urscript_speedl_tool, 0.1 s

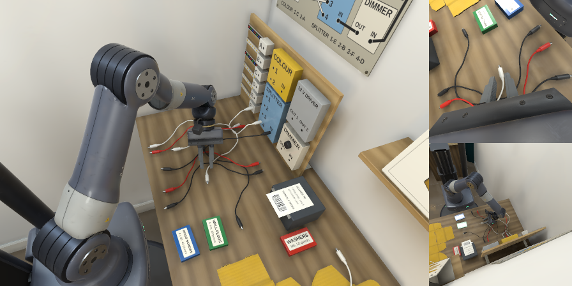R -10 669 480, 6 82 -57, -100 0 -10, 21. Base. Camera 719, 2 76 65, 100 -2 0

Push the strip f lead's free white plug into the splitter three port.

speedl(in_tool([0.000, 0.006, 0.071, 0.00, 0.00, 0.00]), a=5)
rq_move(207)
set_base([0.000, 0.000, 0.00])
